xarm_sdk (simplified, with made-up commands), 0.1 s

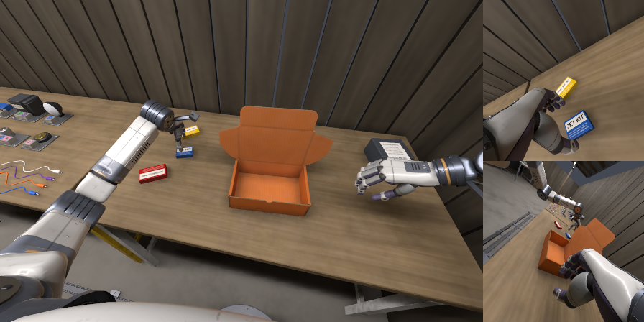R 454 -274 162, 5 26 -97, 20 94 26, 26, tips 15 26 124, 21 68 125, 4 68 125, -13 68 122, -28 70 109. L 654 353 75, 0 0 -100, -95 -30 0, 73, tips 15 -3 124, 21 -91 125, 4 -91 125, -12 -91 121, -27 -92 108. Base. Camera 128 13 592, 66 11 -74, 17 -99 0
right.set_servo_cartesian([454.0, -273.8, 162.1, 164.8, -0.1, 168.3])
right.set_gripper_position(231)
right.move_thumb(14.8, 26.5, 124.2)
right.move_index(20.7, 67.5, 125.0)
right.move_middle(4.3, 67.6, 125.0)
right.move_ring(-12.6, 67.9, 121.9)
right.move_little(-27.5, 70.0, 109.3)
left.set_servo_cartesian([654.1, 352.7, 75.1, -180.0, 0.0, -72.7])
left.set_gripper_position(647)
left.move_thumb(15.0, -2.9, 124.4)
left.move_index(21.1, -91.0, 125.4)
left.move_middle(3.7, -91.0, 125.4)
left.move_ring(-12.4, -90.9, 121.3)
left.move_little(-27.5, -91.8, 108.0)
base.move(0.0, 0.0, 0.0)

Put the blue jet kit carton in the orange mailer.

right.set_servo_cartesian([454.2, -273.7, 162.0, 164.9, -0.1, 168.3])
right.set_gripper_position(232)
right.move_thumb(14.5, 26.4, 124.5)
right.move_index(20.7, 67.8, 125.1)
right.move_middle(4.1, 68.1, 125.0)
right.move_ring(-12.9, 68.7, 122.3)
right.move_little(-27.5, 69.8, 109.3)
left.set_servo_cartesian([655.1, 352.9, 31.1, -180.0, 0.0, -72.2])
left.set_gripper_position(565)
left.move_thumb(14.9, -7.1, 124.3)
left.move_index(21.1, -86.0, 125.5)
left.move_middle(3.7, -86.8, 125.4)
left.move_ring(-12.4, -85.9, 121.3)
left.move_little(-27.5, -82.8, 109.0)
base.move(0.0, -0.1, 0.0)
